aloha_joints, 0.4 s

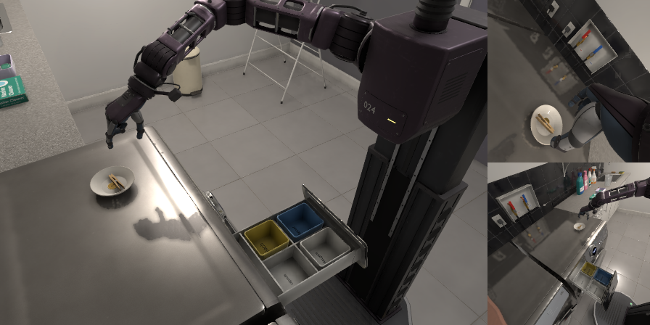R joints 108 60 -119 89 73 -36 30, 604 -312 247, 15 -6 -99, 97 18 14, 40, tips 12 3 104, 13 75 105, 6 37 62, -8 34 55, -18 33 50. Torso joints 774. Camera 716 401 758, -39 -64 -66, -85 52 0
[1.878, 1.041, -2.083, 1.558, 1.268, -0.629, 0.528, 0.50, 0.012, 0.003, 0.104, 0.013, 0.075, 0.105, 0.006, 0.037, 0.062, -0.008, 0.034, 0.055, -0.018, 0.033, 0.050, 0.774]

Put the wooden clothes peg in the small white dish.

done
